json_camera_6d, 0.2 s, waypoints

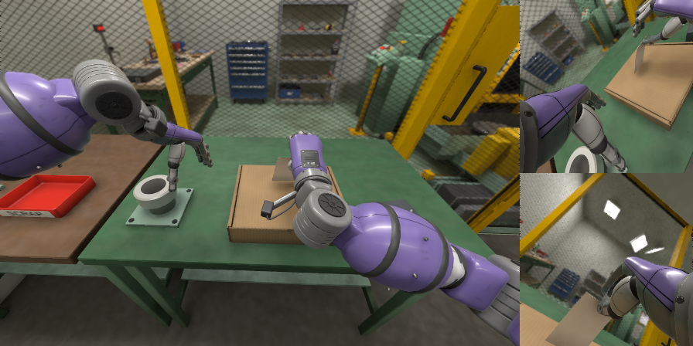R 85 -48 480, 3 -7 100, 2 -100 -7, 20, tips 15 30 124, 21 64 126, 4 65 126, -12 65 122. L -160 0 456, -2 83 56, -45 49 -75, 96, tips 15 12 123, 21 -104 125, 4 -107 125, -12 -107 122. Base. Head 0 39. Camera 460, 0 -78 -63
{"right": {"position": [0.085, -0.048, 0.480], "rotation": [-0.999, -0.026, 0.025, 0.024, -0.997, -0.068], "gripper": 0.020, "thumb": [0.015, 0.030, 0.124], "index": [0.021, 0.064, 0.126], "middle": [0.004, 0.065, 0.126], "ring": [-0.012, 0.065, 0.122]}, "left": {"position": [-0.160, 0.000, 0.456], "rotation": [0.892, 0.271, -0.362, -0.452, 0.490, -0.745], "gripper": 0.096, "thumb": [0.015, 0.012, 0.123], "index": [0.021, -0.104, 0.125], "middle": [0.004, -0.107, 0.125], "ring": [-0.012, -0.107, 0.122]}, "base": [0.000, 0.000, 0.000], "head": [-0.001, 0.681]}

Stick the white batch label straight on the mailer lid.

{"right": {"position": [0.085, -0.048, 0.480], "rotation": [-0.999, -0.019, 0.028, 0.017, -0.997, -0.077], "gripper": 0.020, "thumb": [0.015, 0.029, 0.124], "index": [0.021, 0.065, 0.126], "middle": [0.004, 0.065, 0.126], "ring": [-0.012, 0.064, 0.121]}, "left": {"position": [-0.160, 0.000, 0.456], "rotation": [0.892, 0.271, -0.362, -0.452, 0.490, -0.745], "gripper": 0.096, "thumb": [0.015, 0.010, 0.123], "index": [0.021, -0.105, 0.125], "middle": [0.004, -0.106, 0.125], "ring": [-0.012, -0.107, 0.122]}, "base": [0.000, 0.000, 0.001], "head": [0.000, 0.669]}
